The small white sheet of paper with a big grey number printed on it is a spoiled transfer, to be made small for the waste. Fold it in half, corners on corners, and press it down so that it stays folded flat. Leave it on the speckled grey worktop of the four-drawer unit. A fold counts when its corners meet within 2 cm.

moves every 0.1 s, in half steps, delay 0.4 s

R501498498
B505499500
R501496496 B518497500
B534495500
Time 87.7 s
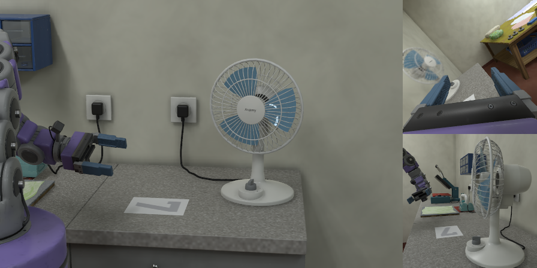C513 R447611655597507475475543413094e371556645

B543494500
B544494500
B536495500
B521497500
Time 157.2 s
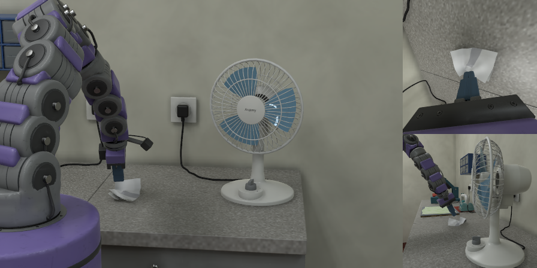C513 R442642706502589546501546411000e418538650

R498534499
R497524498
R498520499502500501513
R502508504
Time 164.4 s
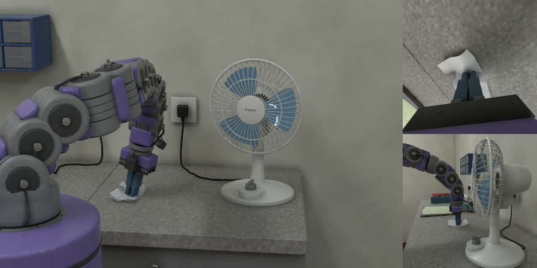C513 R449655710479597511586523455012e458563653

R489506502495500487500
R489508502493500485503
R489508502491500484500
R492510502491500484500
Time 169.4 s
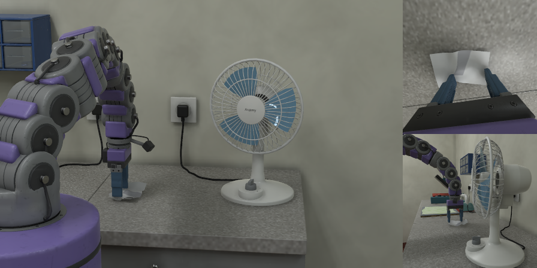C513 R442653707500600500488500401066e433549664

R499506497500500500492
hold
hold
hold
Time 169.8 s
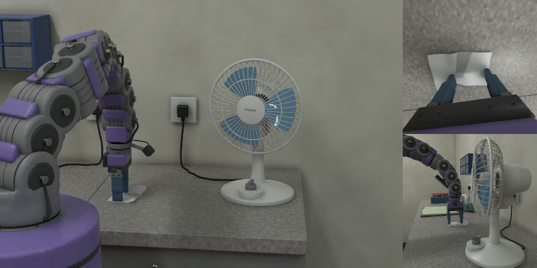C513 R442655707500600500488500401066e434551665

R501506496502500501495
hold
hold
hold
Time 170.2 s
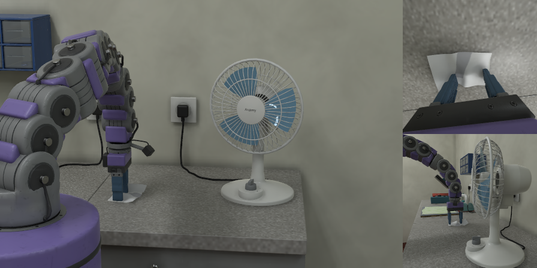C513 R442655707500600500488500401059e434551665

hold
hold
R501498498500500500500
hold
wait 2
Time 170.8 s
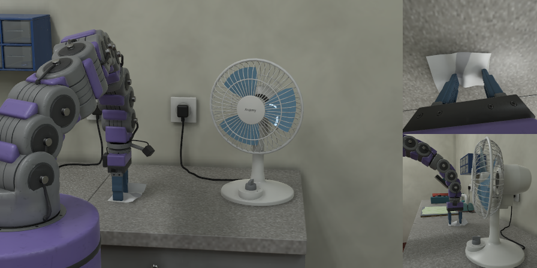C513 R442655707500600500488500401054e434551665

hold
hold
R498504499
R497510501
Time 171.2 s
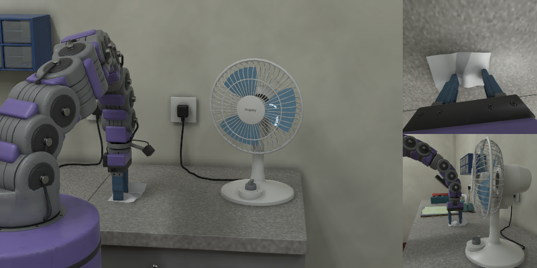C513 R442655707500600500488500401054e434551665

R497510501
hold
hold
R498498499
R498482499502500501512
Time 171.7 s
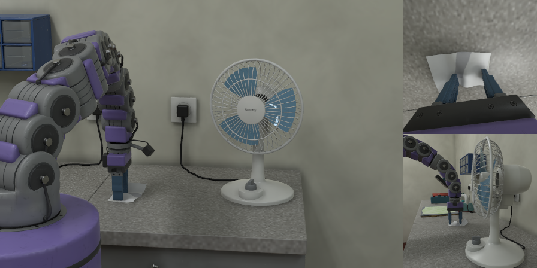C513 R442655707501600500488500401054e434551665

R500460500
R500440500502500501524
R504428505
R503422509500500500519
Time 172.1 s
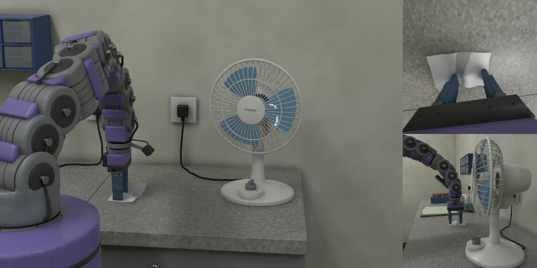C513 R441655708500600500488500401056e434552665

R505422513
R505432513
R504456508
hold
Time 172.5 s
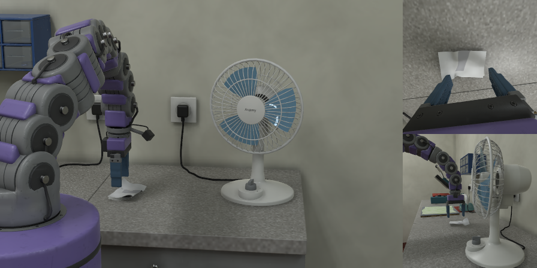C513 R442642709500600501488501401088e432543663

hold
hold
R499514504512496501474
R500530514524492500460
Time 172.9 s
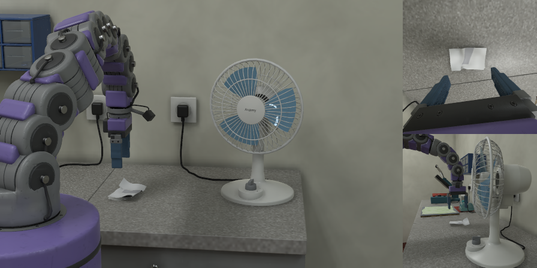C513 R442631712500600501488501401094e432536662

R499534519531492497460
R499534519533492498460
R498536518533492498460
R503536517531494497460
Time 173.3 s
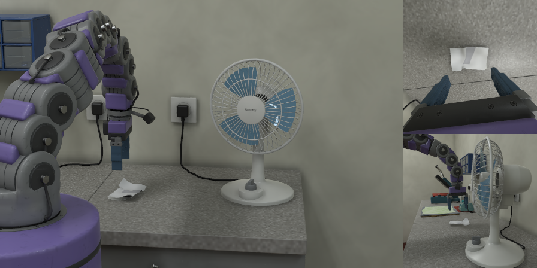C513 R442634713500600506490506401090e432536662

R504542512519498496460
R504548505507500497464
R502542504
R501532498
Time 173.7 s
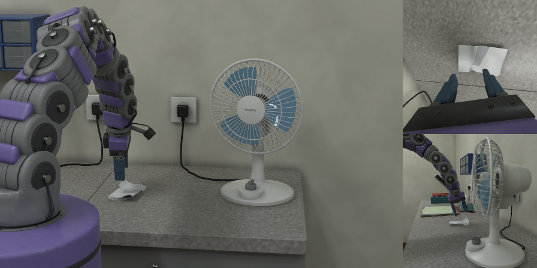C513 R442642717499596529496529404054e429538659

R499524497
R498520499500500500506
R499512502491500499500
R498512503480500501511
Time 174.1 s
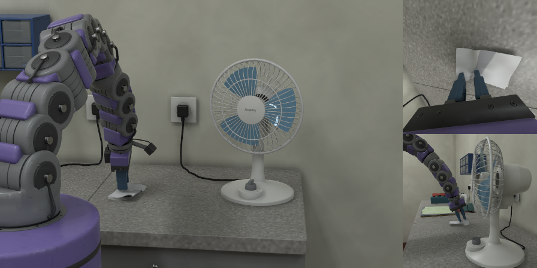C513 R443652719500594534497534406018e430545661

R501514503476500503500
R503516502474500502506
R504514505477500501500
R505514503480500501505
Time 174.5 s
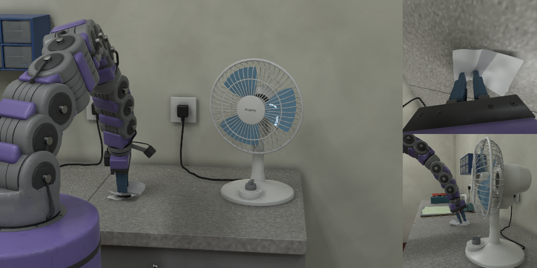C513 R442654720501595530497530405023e431548663

R504514505483500503500
R504514501484500501500
R504512501488500499500
R503512499493500500500
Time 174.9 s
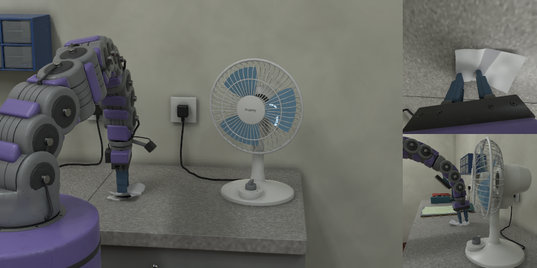C513 R442654721501599512497512401035e435554667

hold
R504510498499500502494
hold
hold
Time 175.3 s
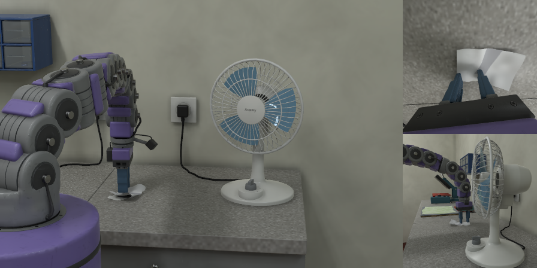C513 R442655722501600500497500400036e438561672

R505510493500500500500
hold
hold
hold
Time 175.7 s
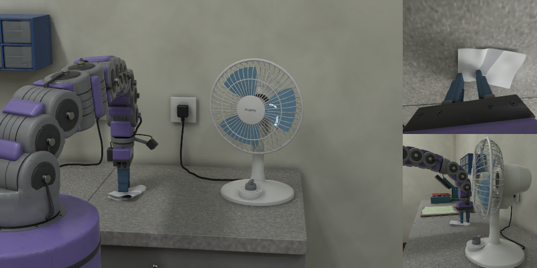C513 R442655723500600499497499400030e438562672

hold
R503498495
R501482496502500501516
R501460496
R501438488502502501540
R500430478500504500500
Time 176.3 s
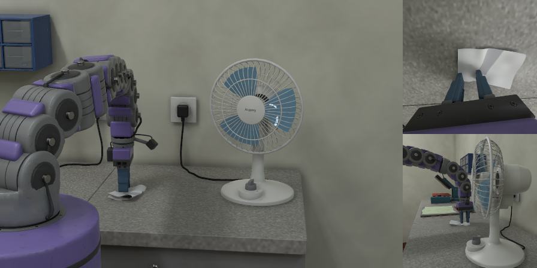C513 R442655722500600499497499400030e438562672

R500422471500508500540
R499422466500508500535
R499430463497508501500
R498458474
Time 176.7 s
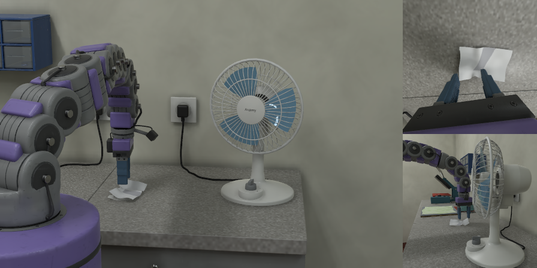C513 R443646721500600501496501400055e438555670

R500482490497502501500
hold
R501498496
hold
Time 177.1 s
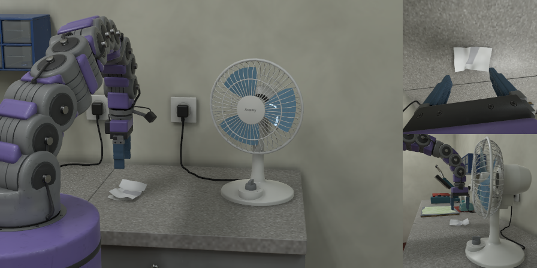C513 R443631715500600501490501400091e434538665

hold
R504518512500502500486
R505536528500504500472
R507544536502504501500
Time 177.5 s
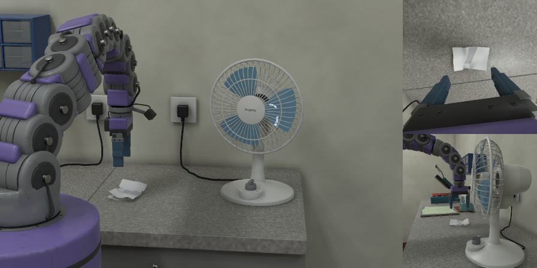C513 R442631714500600500490500401094e434537664

R506540531503504499500
R505522518503504499500
hold
hold
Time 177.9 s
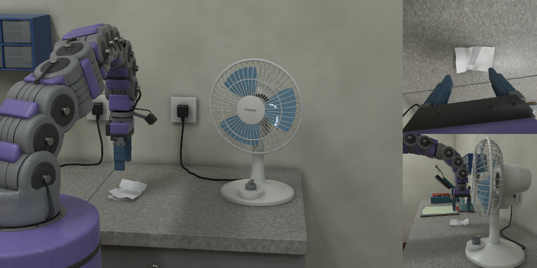C513 R443636718500600500488500401079e435542667

R501496498
R501500496500500500488
R494506481500508500500
R489512466500514500477
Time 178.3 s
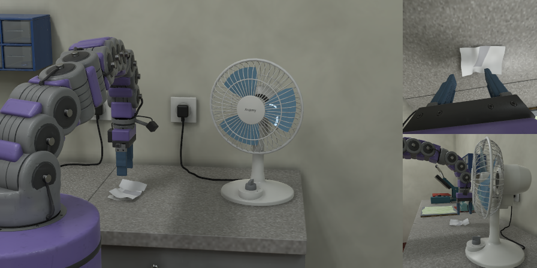C513 R443641722500600500486500401066e438550670

R489520463500518500500
R492528470500518500494
R495534482500510500500
R496536488
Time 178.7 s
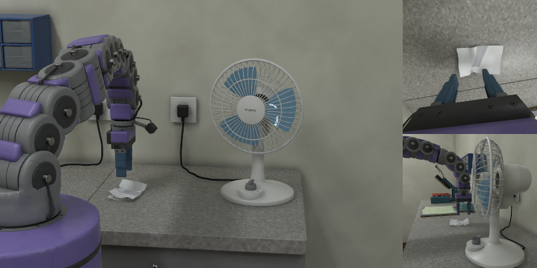C513 R443643719500600500482500402052e437549669

R500532493
R502526497
R501520498
R501516498
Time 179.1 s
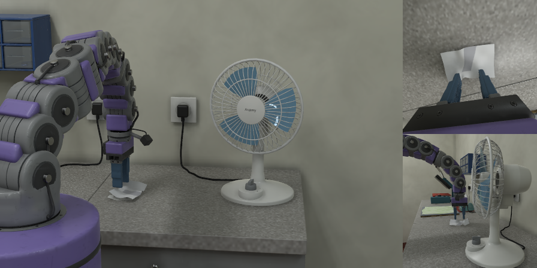C513 R441650714500600500473500404041e434549668

R499510497
R501510498500500500490
R501510498502500501490
hold
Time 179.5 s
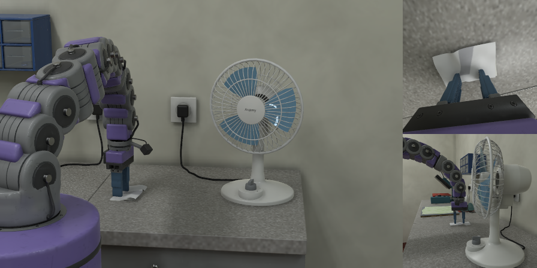C513 R441655714500600500473500404041e435554669

hold
R499510494500500500493
hold
R501512496499500502500
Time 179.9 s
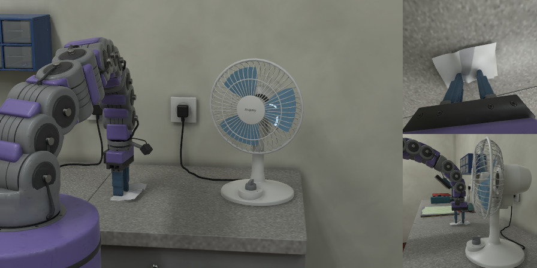C513 R441655714500600501473501404033e435554669

hold
hold
R499512494
hold
